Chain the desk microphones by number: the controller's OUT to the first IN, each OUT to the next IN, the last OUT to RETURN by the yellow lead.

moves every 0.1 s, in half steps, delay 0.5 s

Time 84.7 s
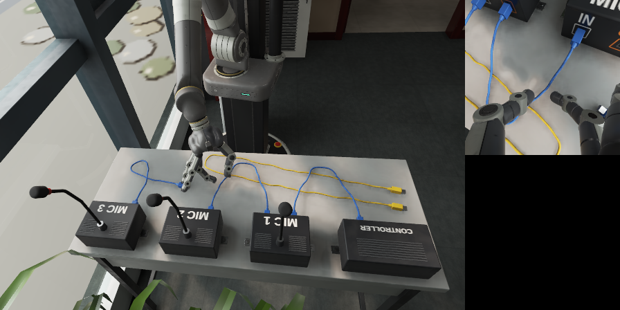C548 R470698406524588460405513472027t500473676i530623659m500524678r470621660e466556489

R426502501495450507500
R428502502495450507500
R428504502497450506500
R428508500497452506500
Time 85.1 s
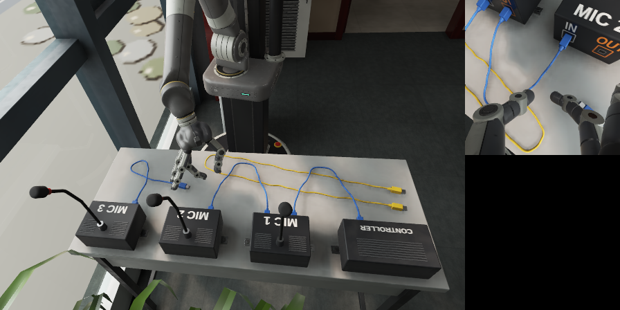C548 R460693406528588462409512461027t500473676i530623659m500524678r470624658e464556491

R432510500496454504500
R452516500496462504500
R472520499496474504500
R490512499498486502500
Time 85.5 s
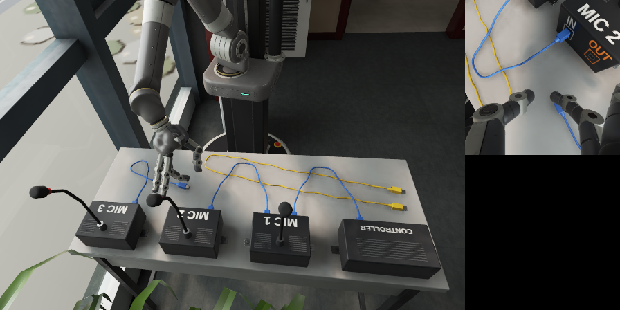C548 R445693406537588470429506429027t500473676i530623659m500524678r470625657e453561486

hold
hold
hold
R513510494500508500500
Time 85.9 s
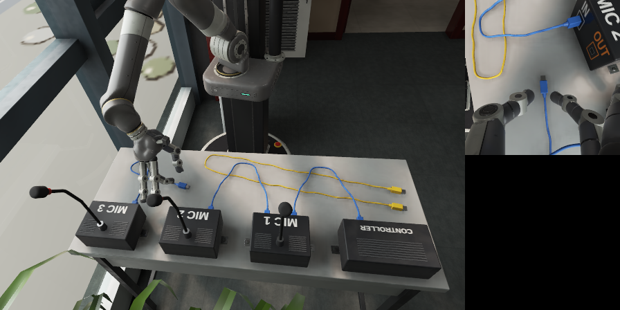C548 R431695406542589482458501409027t500473676i530623659m500524678r470625657e443568481

R525522489500516500500
R525528487500514500500
R517530490500508500500
R509526495500504500500
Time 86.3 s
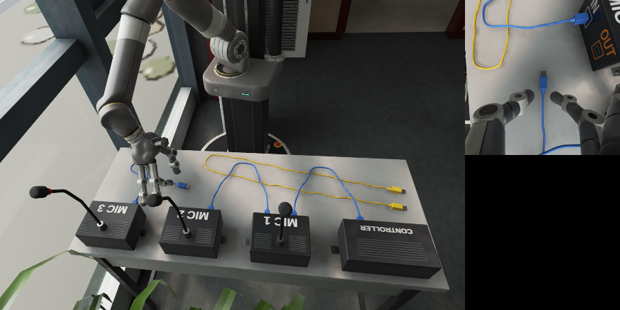C548 R429697406542589483463500407027t500473676i530623659m500524678r470625657e441570479

R504518500
hold
R500504500
Rt500499500
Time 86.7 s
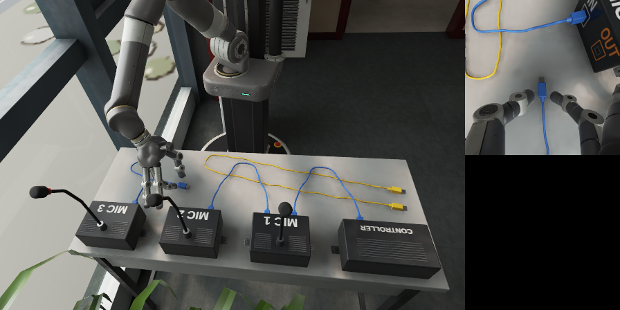C548 R433701404541589480456500410027t500473676i530623659m500524678r470625657e442570478

hold
Rt500504500i500502498m500496500
Rt500508500m500493500
Rt500507498i500500499m500489496r500498502
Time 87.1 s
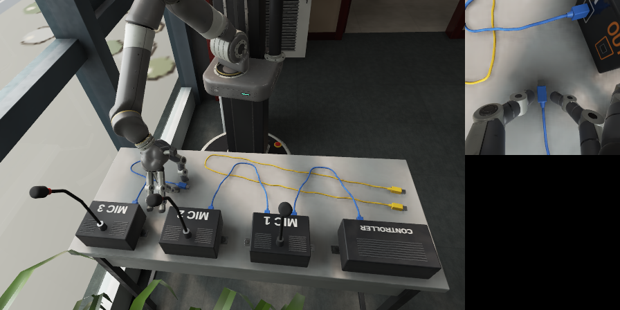C548 R434705404541589480454501411027t500474676i530623659m500524678r470625657e441572476

Rt500518493i500498502m500474488r500495504
Rt500528487i500495504m500461478r500492507
Rt500529486i500494505m500461478r500492506
Ri500493505r500492506
Ri500495504r500492506
Ri500496503r500492505
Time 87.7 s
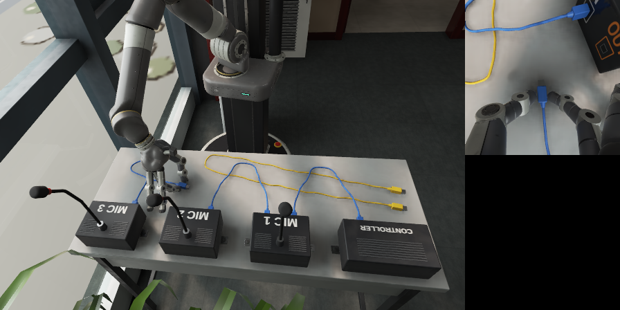C548 R435705404541589480455501411016t500478676i530621660m500518677r470625657e441572476

Ri500495503r500492505
Ri500497502r500492505
Rr500492505
Ri500497502r500492505
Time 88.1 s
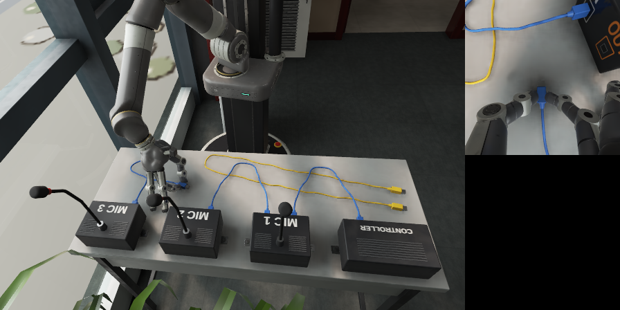C548 R435705404541589480455501411010t500481674i530613667m500514675r470615665e441572476

Ri500498501r500492505
R500496502
R502484502
R504466500i500497501r500494504
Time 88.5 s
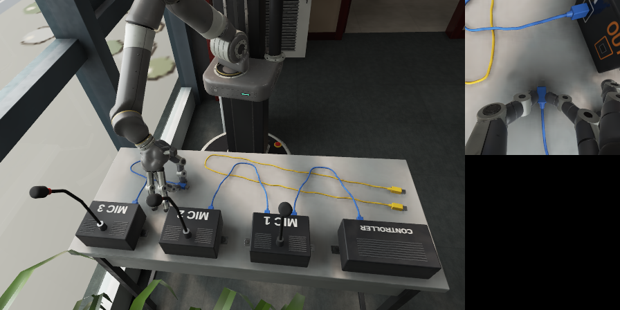C548 R434705403540589479454500411010t500481674i530608670m500514675r470609669e441571477

R508452497500504500500t500525488i500496502m500465481r500496502
R511458495502522500500t500520491i500494503m500472486r500496502
R515470492504540498500t500515494i500492504m500479491r500496502
R519480490502550498500t500513495i500494503m500482493r500497501
R523486489502552498500t500516493m500477490
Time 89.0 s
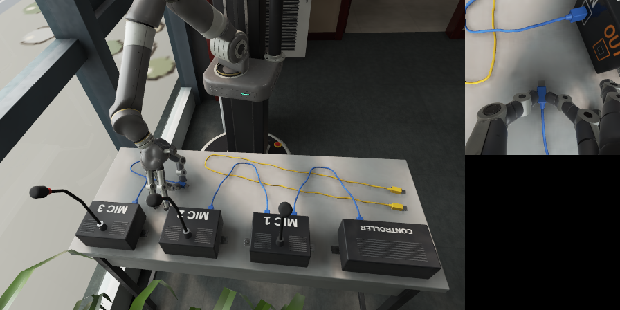C548 R435702404540589479454500411010t500481674i530605672m500514675r470603673e442571477

R527492487502552498500t500519492i500498500m500473487
R528498485502552498500t500522490i500499500m500469484r500498500
R524504485502552498500t500525488i500499500m500465481
R522508483502552500500t500527486m500461477
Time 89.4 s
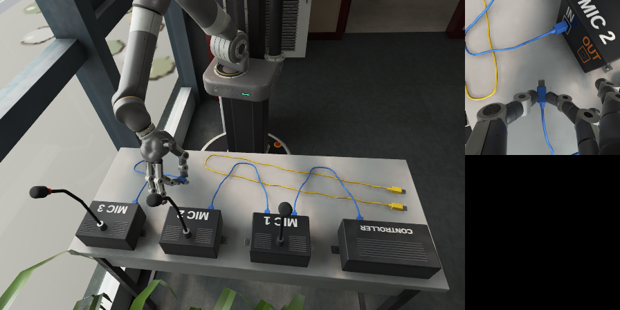C548 R437694402536589473437501422011t500481675i530598675m500515676r470598675e448565482

R518512480502552500500
R514512478500552498500
R507512477500552498500
R503512475500550498500
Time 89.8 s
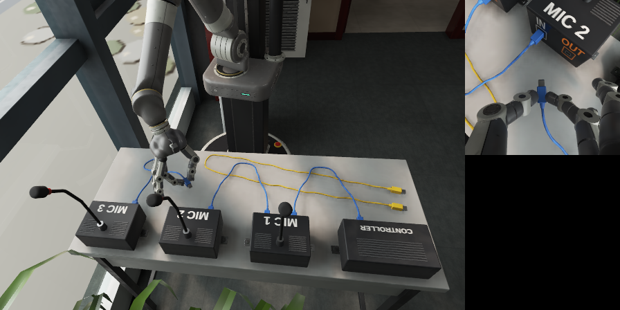C548 R443693399524589462411504454010t500481675i530595676m500515676r470595676e457560485

R504510479500540500500
R500508486500530500500
R499504492500516500500
hold
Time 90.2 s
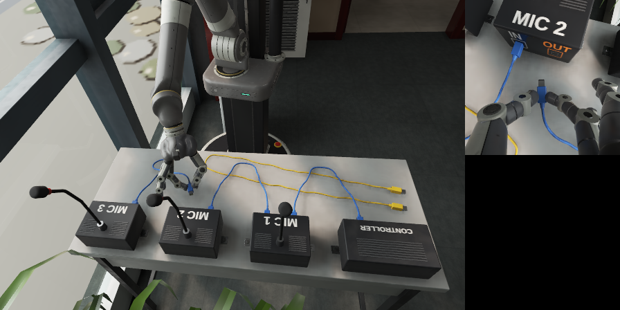C548 R446696394507590456400506497010t500481674i530594676m500515676r470594676e466559483

Rt500525488m500464480r500499501
Rt500520491i500497501m500471485r500497502
Rt500514495i500494502m500479491r500494503
Rt500511496i500496501m500484494r500496501
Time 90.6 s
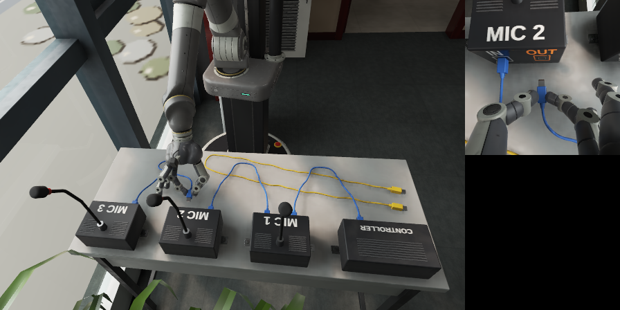C548 R446698390498590456402507520010t500481674i530594676m500515676r470594676e471560480

Ri500501500r500500499
Rm500483493r500503499
hold
Ri500502499r500503499
hold
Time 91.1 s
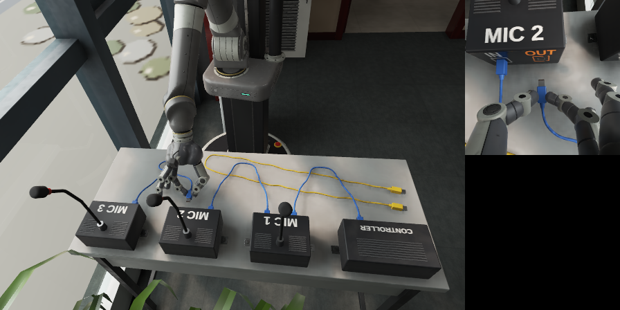C548 R446698390497590456402507520011t500481675i530592677m500515676r470592678e472560479

hold
hold
hold
hold
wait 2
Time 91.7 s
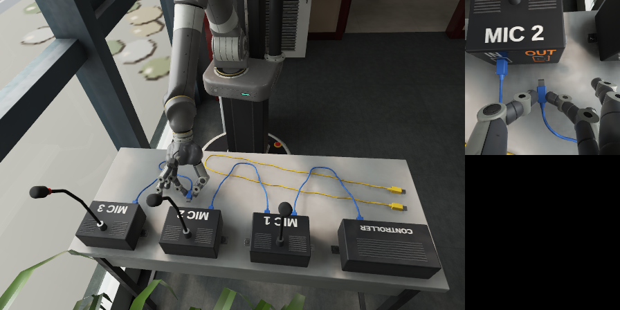C548 R446698390497590456402507520011t500481675i530594676m500515677r470594676e472560479

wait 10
R499500488500504504500
R497498476503506508500
R499498470503504506500t500513495m500481491
R497498470t500512496m500483493
R493500477
R497498478500500502500
R500498482t500512495
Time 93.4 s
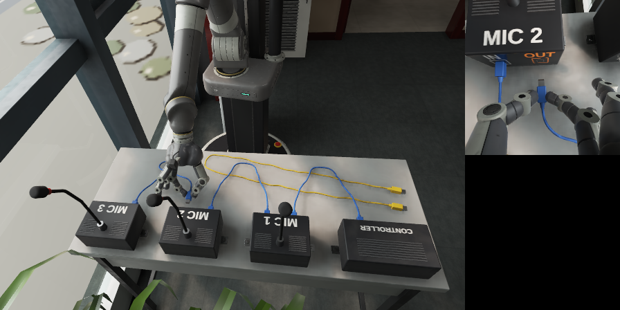C548 R445698388495590456403505522011t500481675i530594676m500515677r470594676e473560478

R498500486
R497500490
R499500490
R499500492
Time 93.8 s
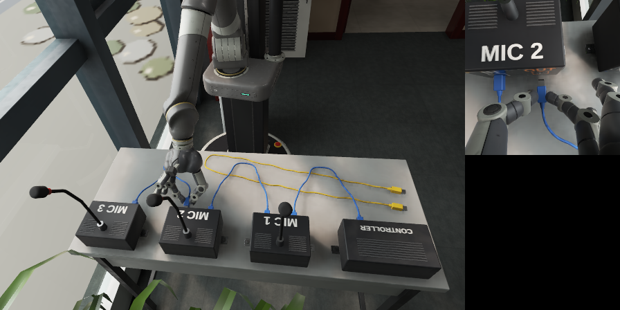C548 R445698382493590457403503523011t500481675i530594676m500515677r470594676e478563473

R499500492
Rt500513495m500480491
R500500496t500516493m500476488
Rt500519492m500471486
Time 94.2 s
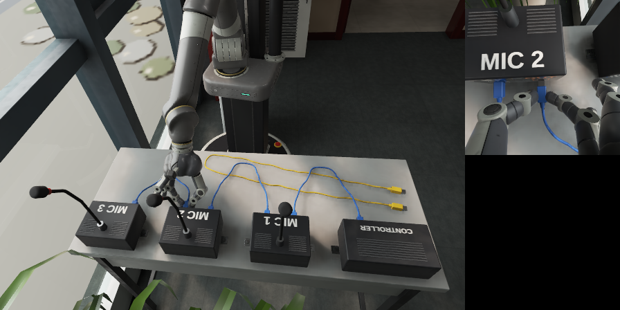C548 R444697379492590457403503523011t500481675i530594676m500515677r470594676e479564471

Rt500522490m500468483
R500500496t500526487m500462478
R499500492t500527486m500460476
R496502486t500528486m500459476
R496504482
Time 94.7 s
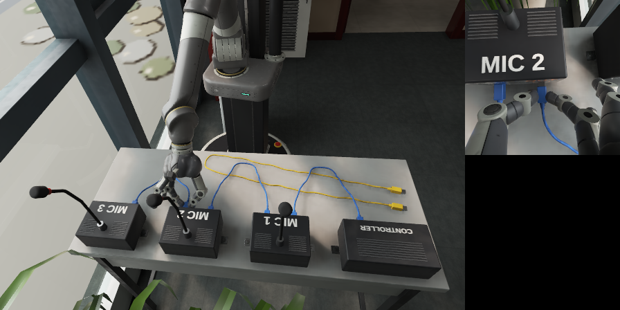C548 R444697379492590458403502523011t500481675i530594676m500515677r470594676e480565470

R496502482
R496504480
R495506478
hold
hold
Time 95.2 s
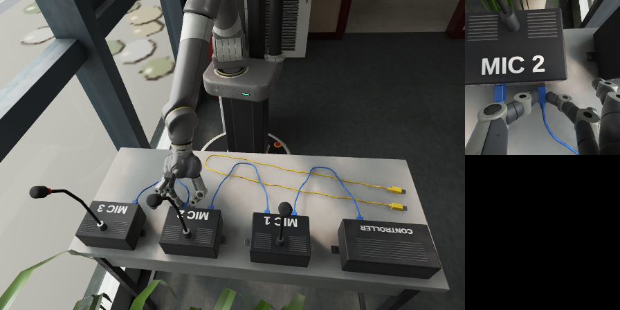C548 R444698378492590458403503523010t500482674i530594676m500515676r470594676e480565469

R497502490
R500500496
R500498500
R500498504
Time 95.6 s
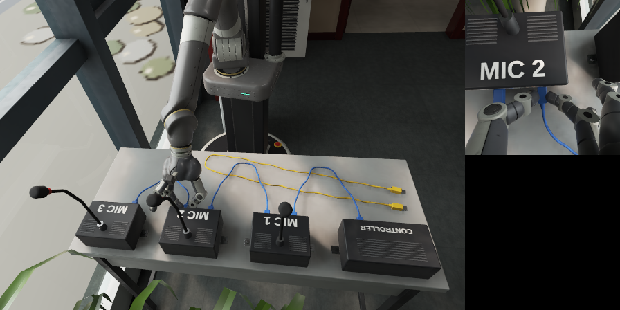C548 R444698376493590458403503523010t500482674i530594676m500515676r470594676e480566468

hold
R498498500
hold
Rt500525488m500462478
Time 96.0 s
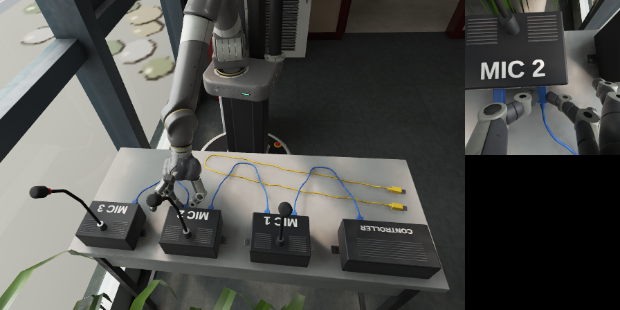C548 R444698376492590457403503523010t500482674i530594676m500515676r470594676e480566469

Rt500526487m500461477
Rt500528486m500459475
Rt500521490m500468483
Rt500507498m500488496
Rt500499500m500501500
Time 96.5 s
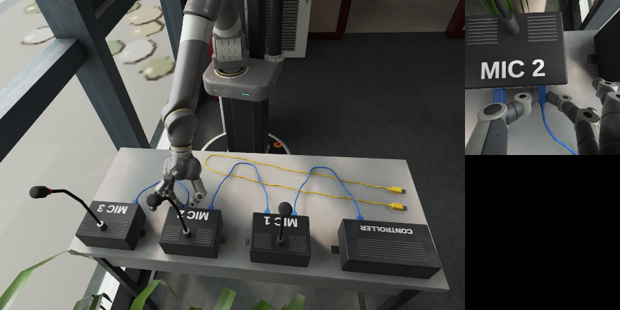C548 R444698376492590457403503523010t500482674i530594676m500515676r470594676e480565469

Rt500498500m500502500
Rt500497499m500503499
Rt500497500m500504500
Rt500497500m500503500
Rt500498500
Ri500513494m500503500r500513494
Rt500498501i500520489m500503501r500520489
R502496502t500498501i500523486m500503501r500523486
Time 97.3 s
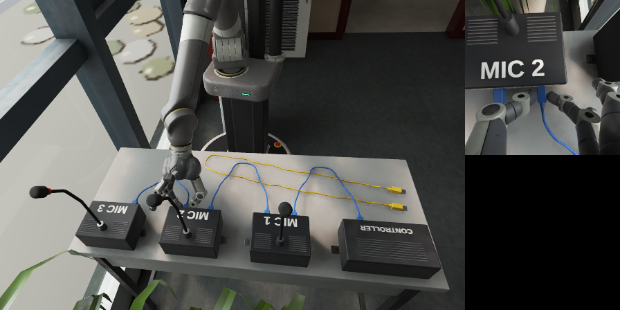C548 R444697376492590457403502523016t500479675i530594676m500518677r470594676e480565469

R509480509t500498501i500515489m500502501
R522466518i500511491r500511491
R552466528500492500500i500507494m500501500
R583478537500484500500t500499500r500505496
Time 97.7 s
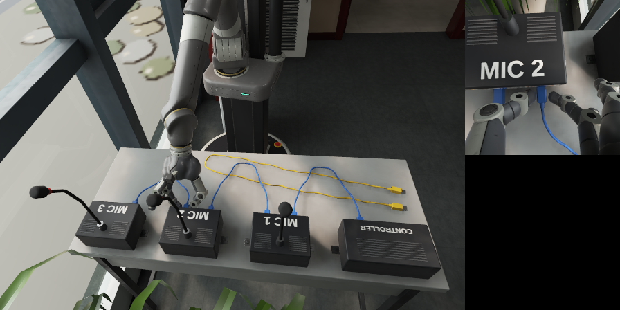C548 R444697376492590457403502523022t500476675i530601674m500521677r470601674e480565469

R597490541500478500500
R603500538500476500500
R604504532500474500500
R606504526500472500500
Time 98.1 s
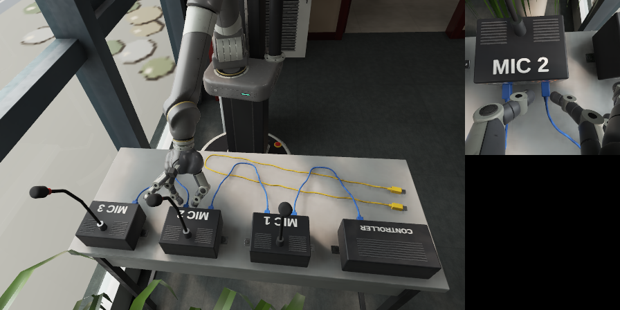C548 R448692379493590457402503522026t500474676i530621660m500524678r470620661e482563473

R607502522500472500500
R607502518500474500500
R610502513500474498500
R610500509500472498500
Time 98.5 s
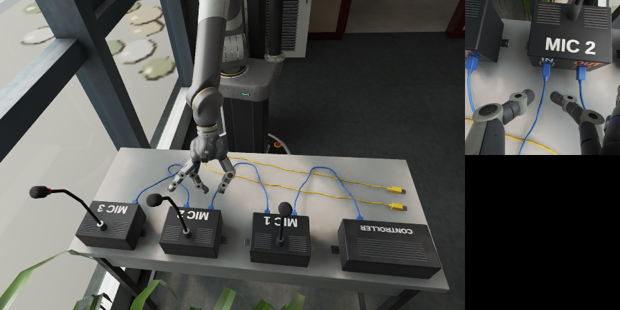C548 R472691389501590456400502503027t500474676i530624657m500524678r470625657e487556485

R607498506500472500500
R609498505500474500500
R610500507500474500500
R610500507498472498500
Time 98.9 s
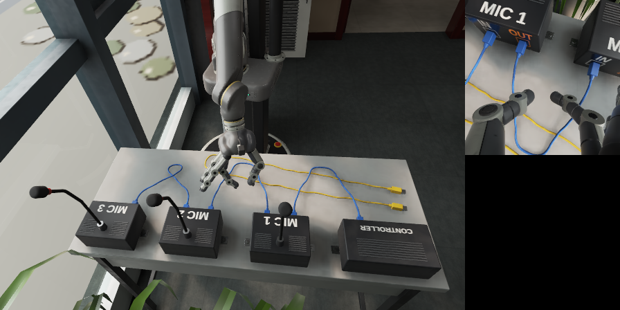C548 R493691393508590456401501485027t500474676i530624657m500524678r470625657e489555488

R610498507498472498500
R607498506500474498500
R609498505500474500500
R609500505500472500500
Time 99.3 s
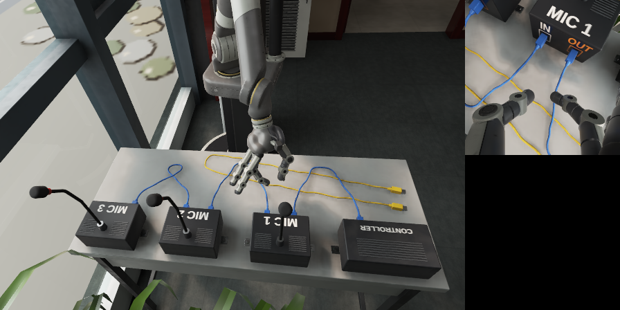C548 R517691395516590459406501465027t500474676i530624657m500524678r470625657e495556489

R609498505498472498500
R609498502498474498500
R608498498500474498500
R610500493500474498500
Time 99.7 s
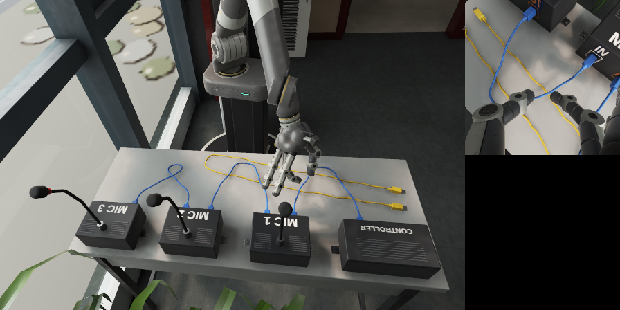C548 R542691396525589462415501447027t500474676i530624657m500524678r470625657e500557487

R607500486498474498500
R609500481498472498500
R606504478498472498500
R598512475500474498500
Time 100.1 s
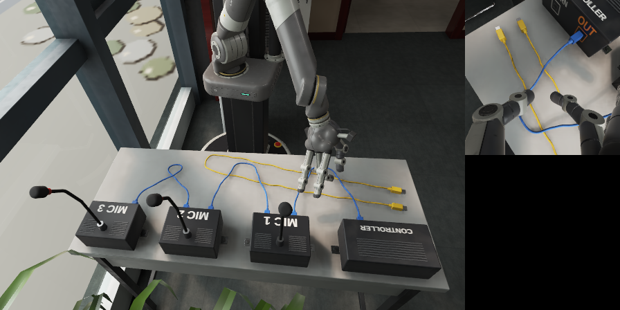C548 R566691397532589468428500430027t500474676i530624657m500524678r470625657e508561483

R576522479500480498500
R546528483498486498500
R521518492498492498500
hold
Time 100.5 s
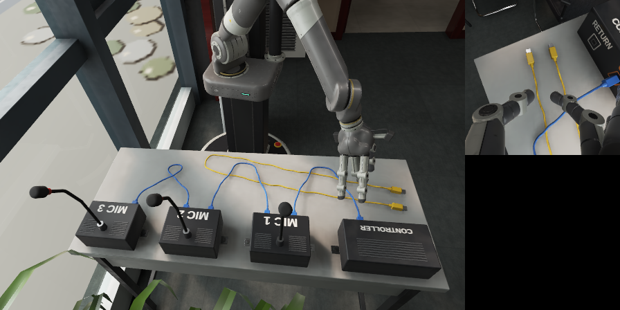C548 R590692395538589474444500417027t500474676i530624657m500524678r470625657e518568477

hold
hold
R511512495
R523524489500502500500
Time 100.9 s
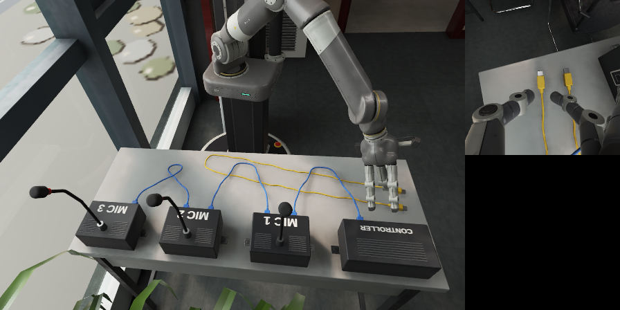C548 R605696391541589480457500410027t500474676i530624657m500524678r470625657e525578468

R525532489
R517530494
R508524497
R502516498500500498500
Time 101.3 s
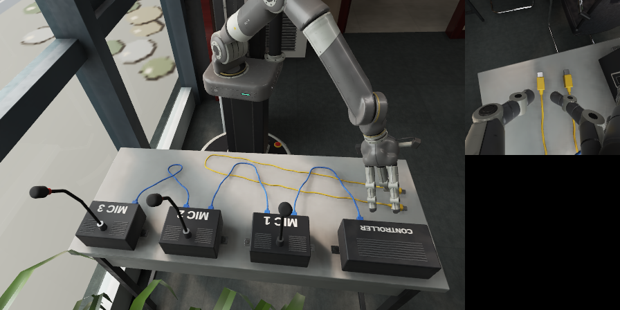C548 R606697390542588480457500410027t500474676i530624657m500524678r470625657e525579468

R500508498
hold
hold
Rt500504500m500497500
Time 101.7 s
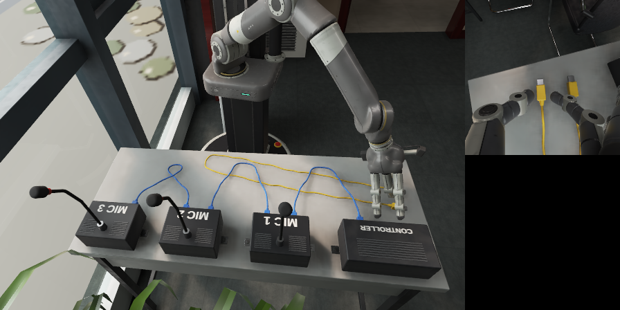C548 R610703389542589480456500410027t500474676i530624657m500524678r470625657e529584465

R500504502t500511500m500489500
Rt500507498i500498502m500490497r500498502
Rt500518493i500493505m500474489r500494505
R498504498t500527487i500493506m500462478r500493506
Rt500529486i500492506m500460477r500493506
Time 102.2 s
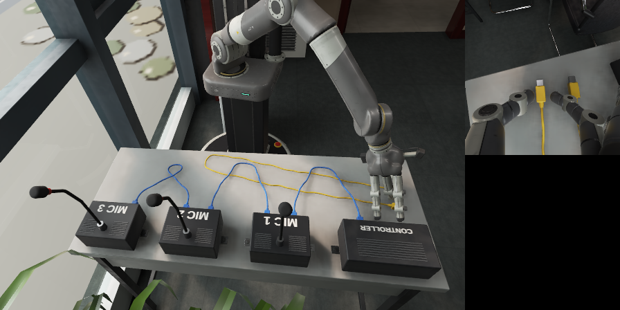C548 R610705388542588480456500410027t500474676i530624657m500524678r470625657e529586464

Ri500492506r500492506
Ri500492506r500492506
Ri500492505r500492506
Ri500492505r500492505
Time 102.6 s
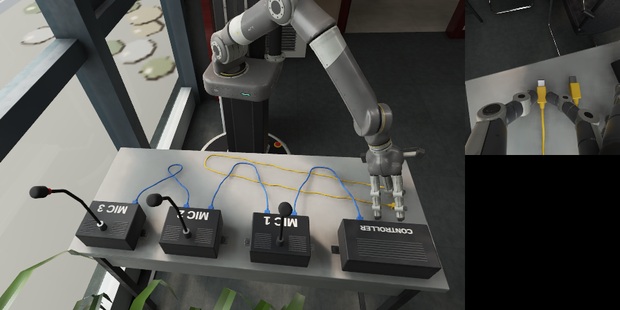C548 R611705389542588480456500410011t500480675i530620661m500515676r470621660e529586464

R500504502i500492505r500493504
Ri500492505r500495503
Ri500493504r500492505
R500502502
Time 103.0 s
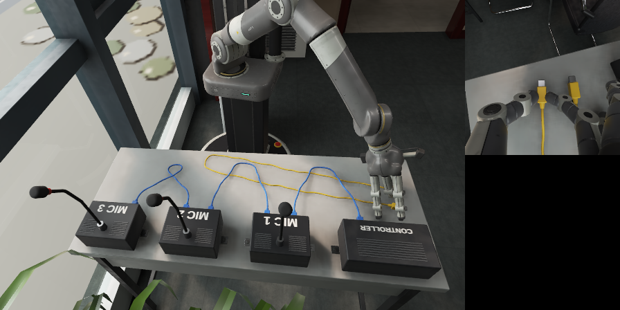C548 R610705388542588480456500410010t500481674i530611668m500515676r470613666e529586464

R500496504
R503486506
R501470510i500498500r500494504
R500456516t500525488i500498501m500464480r500495503
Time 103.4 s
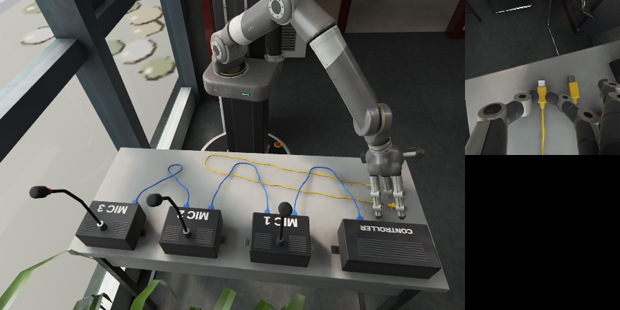C548 R610705388542588479456499410010t500482674i530600674m500515676r470610668e530585464

R500442534t500520491i500496502m500471486r500496502
R500438554t500515494i500493503m500478491r500496502
R500436570502496500500t500513495i500496502m500481492
R497436581502494502500t500516493i500499500m500476489r500498501
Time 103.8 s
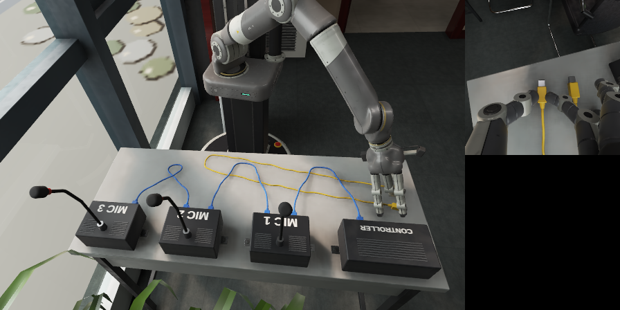C548 R610702390542588479456500410010t500482674i530598675m500515676r470604673e529583466

R498438587500494502500t500519492m500472486r500499500
R500438589500494500500t500522490m500468483
R498440589502494500500t500525488i500502499m500464480
R498442585502494502500t500528486m500460476r500498500
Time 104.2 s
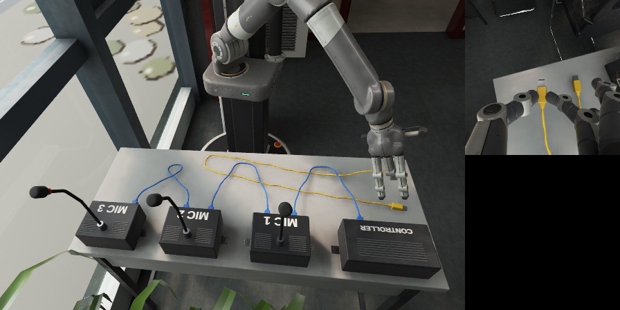C548 R610690398543588479456500410011t500481675i530593678m500515677r470599675e527576472

R498452571
R500466550502496502500t500527486r500497501
R501482524
R501494508t500525488m500463479
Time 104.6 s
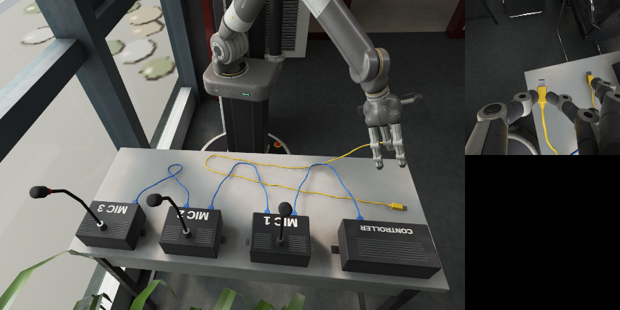C548 R610677417544588481460500408010t500481675i530593677m500515676r470598675e521564486

Rt500522490i500499500m500467483r500499501
Rt500517493i500496501m500474488r500496502
Rt500512496m500482493r500495502
Rt500511496i500499501r500498501
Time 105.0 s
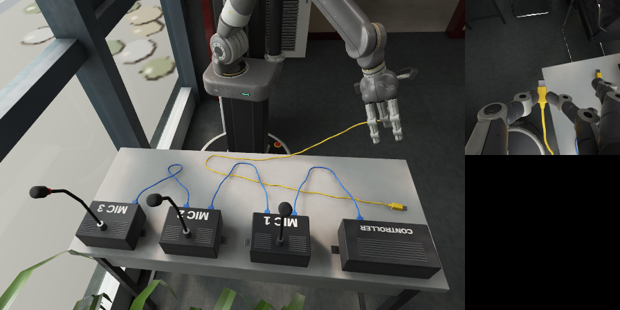C548 R609667430544588483463500407010t500482675i530594677m500515676r470595676e514557498

Ri500502500r500501499
hold
hold
Rt500512495i500501499r500502499
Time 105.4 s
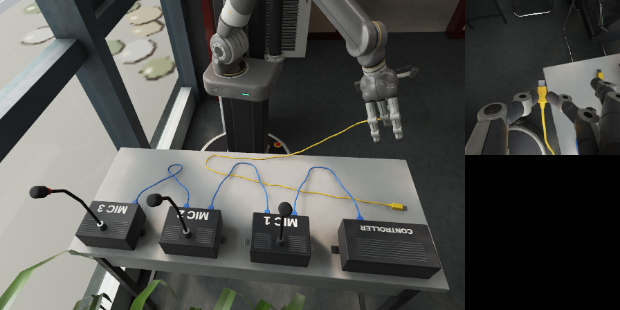C548 R609667431543589484463501407011t500482675i530591677m500515677r470593677e514557498

hold
R497500492
R491500471
R481498444500502500500
R472498415
R462500396500502498500
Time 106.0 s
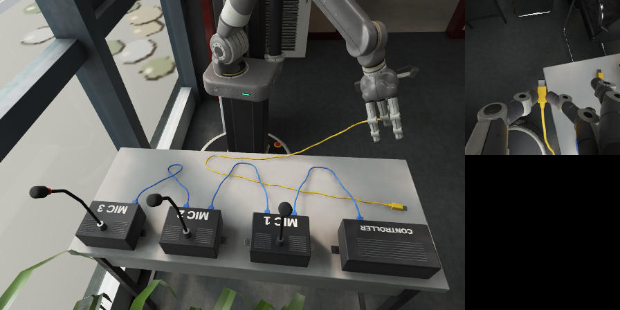C548 R609667431543589484463501407011t500481675i530593677m500516677r470593677e514557498

R455500390t500513495i500501500r500501500
R447500393498502500500t500516493m500477489
R434502403498504500500t500514494i500499500m500481491r500499500e491518459
R422504414498506498500t500513495i500499500m500481492r500499500e484512468
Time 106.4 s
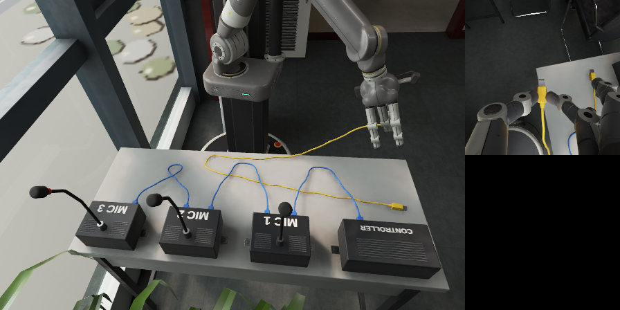C548 R607667422543589483463501407011t500481675i530594676m500515677r470593676e514558495

R407506430498512498500e473502479
R396508450500518500500t500512495i500501500m500482493r500501500
R388510469500522500500
R385512483498524500500
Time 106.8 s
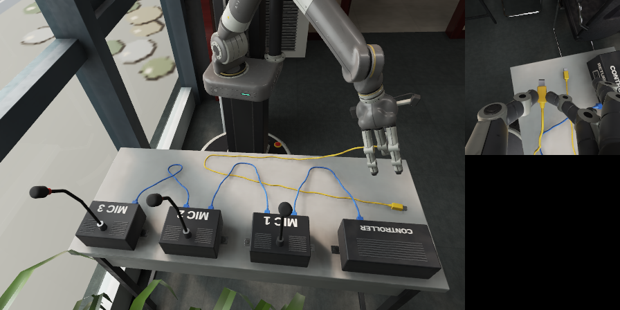C548 R596667398543588482462500408011t500481675i530595676m500515677r470594676e514563483

R385514497500526500500
R384514505500526500500
R382514508500524502500t500514494m500479490
R382514510500524502500t500516493m500476489
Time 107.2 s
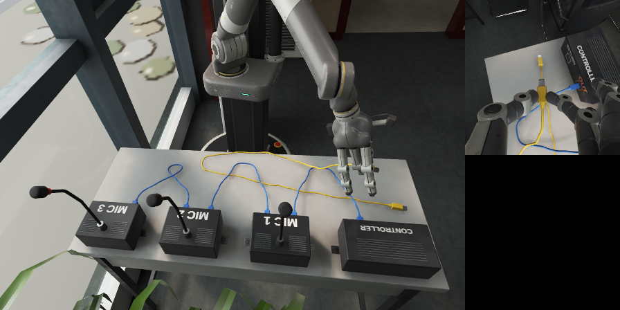C548 R575669384542588478452501412011t500481675i530594676m500516677r470594676e509564478

R384514509500524502500t500514494m500479491
R384514509500524502500t500513495i500499500m500481492r500499500
R383512512502524500500t500515494m500479491
R385514513502524500500t500513495m500482492
